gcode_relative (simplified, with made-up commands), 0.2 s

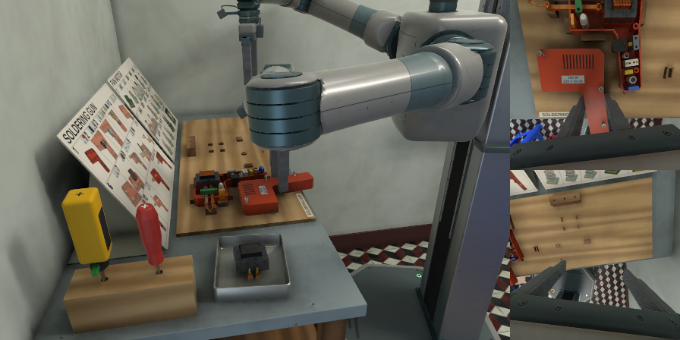R 556 -206 220, 0 0 -100, 0 -100 0, 128. L 434 183 32, -1 0 -100, 41 -91 0, 42. Base. Camera 367 1041 475, 13 -89 -43, -99 -13 -3

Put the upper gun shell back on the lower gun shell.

T2 G91 G1 X0.0 Y0.0 Z0.0 A0.0 B0.0 C0.0 S32.0
